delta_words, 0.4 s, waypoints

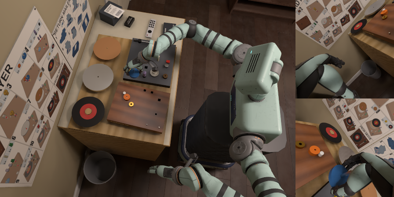R -33 948 546, 0 100 0, -99 0 -11, 51, tips 13 6 105, 20 70 106, 5 70 106. L 100 903 48, 0 100 -1, 99 0 -16, 81, tips 13 10 103, 18 -89 104, 3 -90 105. Base. Camera 1095, 4 92 39, 100 -4 0

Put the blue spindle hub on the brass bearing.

R left 9 near 97 tipaway 0 close 15t500507500i499498500m500496499 L right 0 B500500500
